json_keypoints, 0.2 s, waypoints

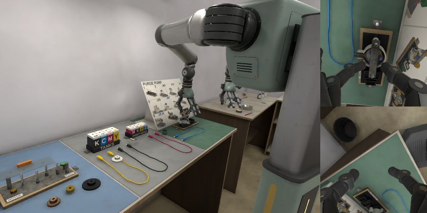R 463 -314 147, 1 0 -100, -98 18 -1, 50, tips 0 -35 145, 23 103 129, 0 33 147, -23 101 131. L 525 -25 104, -3 1 -100, 93 36 -2, 25, tips 0 22 145, 23 -88 140, 0 -21 146, -23 -91 139. Base. Camera -362 702 427, 82 -51 -26, -51 -86 7
{"right": {"points": [461.2, -314.2, 266.7, 497.0, -320.1, 147.1, 428.2, -307.6, 146.3], "thumb": [0.0, -34.7, 145.1], "index": [23.0, 102.5, 129.0], "middle": [0.0, 33.0, 146.7], "ring": [-23.0, 101.0, 130.6]}, "left": {"points": [528.3, -26.7, 224.2, 546.4, -17.1, 103.8, 504.1, -33.5, 104.7], "thumb": [0.0, 22.0, 144.6], "index": [23.0, -87.7, 140.3], "middle": [0.0, -21.1, 146.1], "ring": [-23.0, -90.7, 138.9]}, "base": [0.0, 0.0, 0.000]}

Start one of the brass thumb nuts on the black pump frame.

{"right": {"points": [461.1, -313.4, 266.9, 497.0, -319.7, 147.3, 428.0, -307.1, 146.5], "thumb": [0.0, -35.1, 145.1], "index": [23.0, 102.6, 128.9], "middle": [0.0, 33.1, 146.7], "ring": [-23.0, 102.9, 128.8]}, "left": {"points": [516.4, 14.0, 244.4, 536.9, 27.5, 123.9, 489.1, 2.9, 125.0], "thumb": [0.0, 26.4, 144.5], "index": [23.0, -99.7, 131.3], "middle": [0.0, -25.0, 145.9], "ring": [-23.0, -96.7, 134.9]}, "base": [0.1, 0.0, 0.000]}
